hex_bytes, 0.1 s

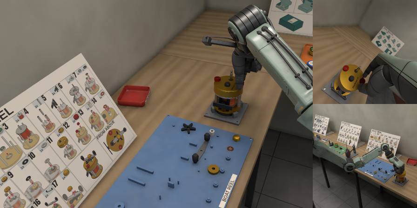R 221 510 783, 0 100 2, 42 -2 91, 12, tips 20 34 149, 21 77 150, 8 53 82, -13 50 74. Base. Camera 635, -5 60 80, 100 8 0

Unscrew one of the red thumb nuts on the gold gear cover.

800800800800800800FFF8028357F380B7CB7F48017FF80E800800800800800800
